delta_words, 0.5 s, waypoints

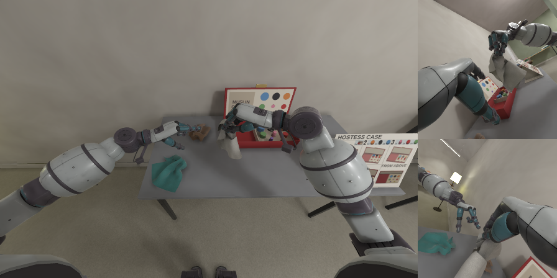R 73 377 400, -53 80 29, -70 -61 37, 0, tips 21 49 154, 26 68 156, 9 56 79. L -90 481 440, 69 67 27, -62 74 -26, 78, tips 21 8 153, 22 -126 154, 8 -55 93. Base. Head 0 48. Camera 732, 0 74 67, 100 0 0

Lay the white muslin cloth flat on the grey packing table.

R right 0t503529488i504470487m500500500 L right 15 down 6 away 4 tipnear 11 ccw 2 close 28t500478500i500514500m500500500 B500500500 E500500
